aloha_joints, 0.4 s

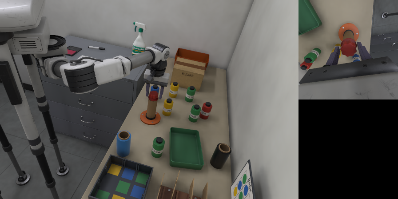R joints 75 109 -87 108 -71 87 151, 681 -155 153, 0 -1 -100, -88 48 -1, 54. Torso joints 583. Base. Camera 366 -893 742, 29 74 -61, 95 -29 11
[1.315, 1.905, -1.514, 1.889, -1.247, 1.526, 2.642, 0.49, 0.583, 0.000, 0.000, 0.000]

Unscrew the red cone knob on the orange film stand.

[1.315, 1.904, -1.515, 1.887, -1.246, 1.526, 2.642, 0.06, 0.583, 0.000, 0.000, 0.000]
